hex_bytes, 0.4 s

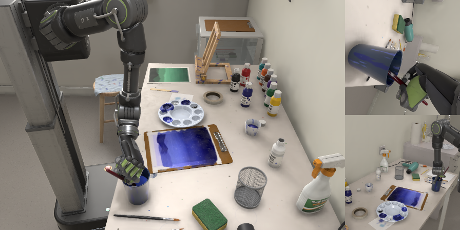R -149 610 486, -54 55 -64, 76 -1 -65, 1, tips 19 38 96, 22 60 96, 7 51 61, -12 48 55, -26 46 51. Camera 1488, 0 61 79, 100 0 0

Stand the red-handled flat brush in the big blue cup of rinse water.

80D7FD80C800800800FEC800800800800800800800800800800800800800800800
